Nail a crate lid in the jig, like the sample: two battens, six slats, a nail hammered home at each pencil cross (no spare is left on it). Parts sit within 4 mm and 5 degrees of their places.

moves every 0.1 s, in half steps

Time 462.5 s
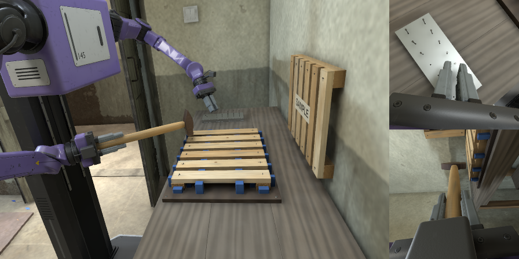C521 R440568429592492539512599492025e379533333 L519587525535581454420500439013e438491577

R464386482518500459500
hold
hold
hold
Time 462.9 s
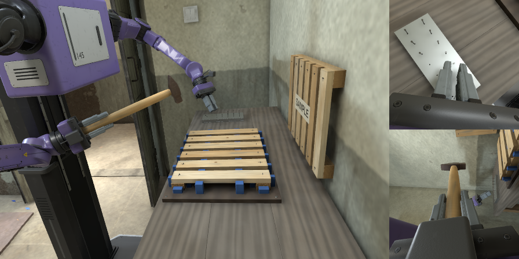C521 R436554427589476538527596499025e379531331 L519587525535581454420500439013e438491577

hold
hold
L501518491505500503500
L506536485510500507500
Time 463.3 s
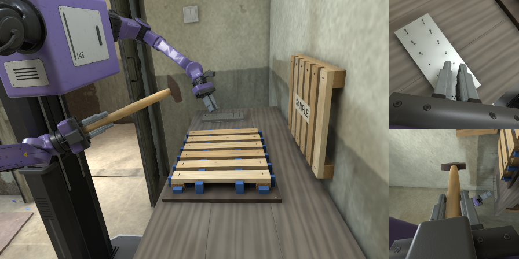C521 R435554426589475538527596499025e379530331 L519587525535582454420500439013e438491577

L506540485509500508500
L503530488
L501516496503500502500
hold
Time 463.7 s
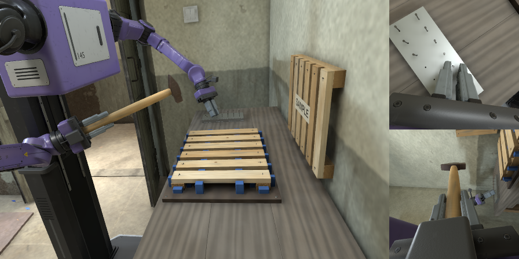C521 R436554427589475538527596499025e379530331 L519593523532585457420500439013e442494575

R497496501
hold
hold
L500500500500500500495
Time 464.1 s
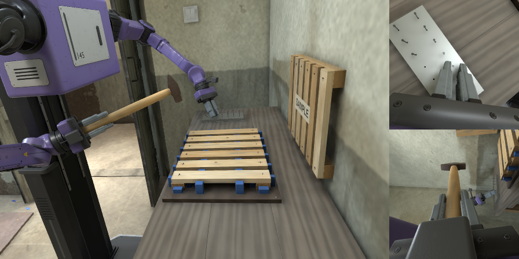C521 R435554427589475538527596499025e379530331 L519593523532585458420500439013e443494575

hold
L498500499500500500497
hold
L498500499
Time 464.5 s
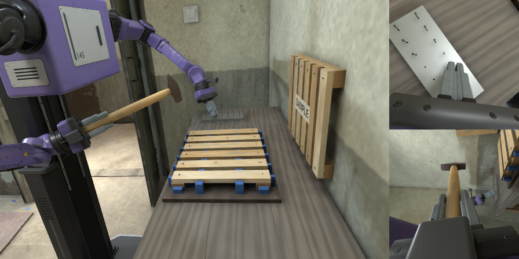C521 R435554427589475538527596499025e379530331 L519593523532585458420500439002e443494575

hold
hold
R516500518497500505500 L500494500488500492504
R533504540492500516500 L502486501480500486500
R548508557489500524500 L502478504481500485500
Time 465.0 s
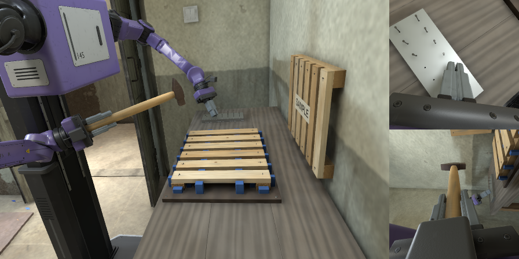C521 R438555430591483539520598495025e379531331 L519592523535581453420500440002e442494576

R550512561489500524500 L502476504488500489500
R545526555489500519500 L504482498490500490500
R537538542493500514500 L507490490487500491500
R522534527 L507498490488500492500
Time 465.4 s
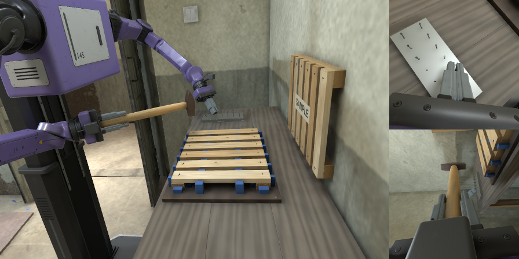C521 R445560438592499539506599489025e378537337 L520589523540575448420500440002e440493576

R513522513 L506506495
L502520497
L500534500
L498530499
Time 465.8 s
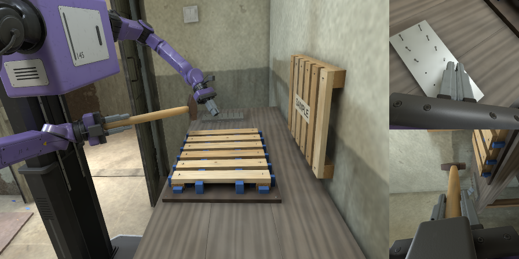C521 R446562439592500539505599488025e378539339 L521591522541573446420500440003e441494576

L499518502502500501504
L498470499
R502496501 L495426489502502501504
L477410455502506501500
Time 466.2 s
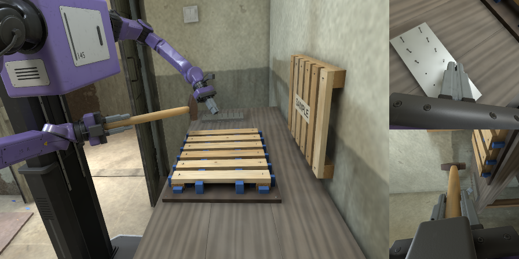C521 R447562439592500539505599488025e378539339 L521587521541574446420500440001e440493576

L453426420503512502500
L435458386503516502500
L429480369503518502500
L427492363503520502500
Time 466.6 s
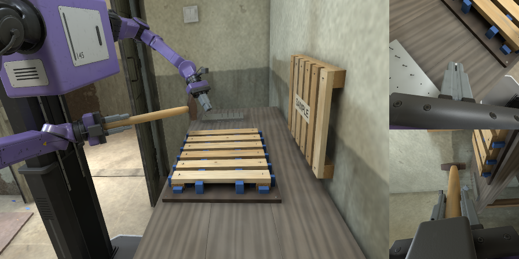C521 R446562439592500539505599488025e378539339 L511580504535575444415500447001e436490577

L425496362503520502500
L422496362503520502500
L424498363503520499500
L431512366503518499500e564548473
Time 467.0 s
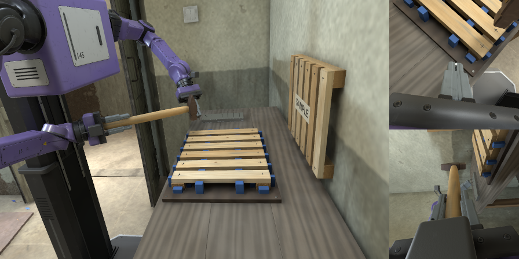C521 R446562439592500539505599488025e378539339 L499579483528577442410500457001e442494575

L445524378502516501500
L463524412
L482514452500506500500
hold
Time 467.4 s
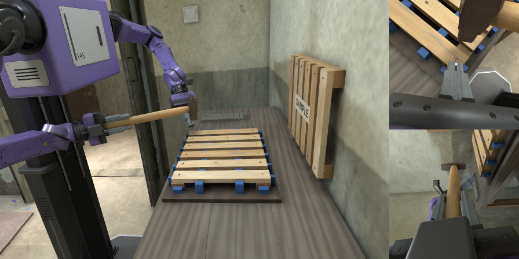C521 R446562439592500539505599488025e378539339 L493583469524577441408500462001e451501571

L496502495
hold
hold
hold
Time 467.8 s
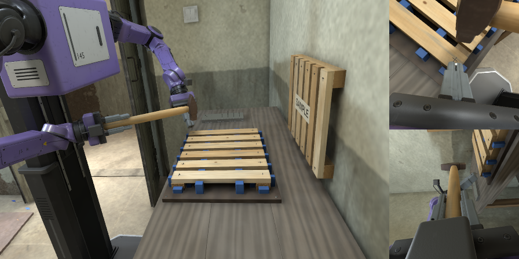C521 R446562439592500539505599488025e378539339 L493583469524577441407500462001e452502571

L506504487509500504500
L510508475519500508500
L511510473519500508500
L507510483
